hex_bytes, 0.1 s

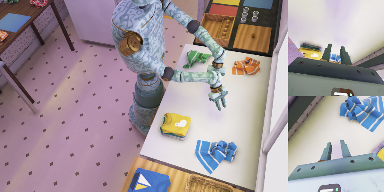R 332 1320 894, 26 87 -42, -84 -1 -54, 29. L 314 1316 1080, -15 90 -41, 94 -1 -35, 29. Base. Camera 2279, -9 79 61, 99 11 0

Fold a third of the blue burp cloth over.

800800800800800800BD9800800800800800800BD980772B7FD
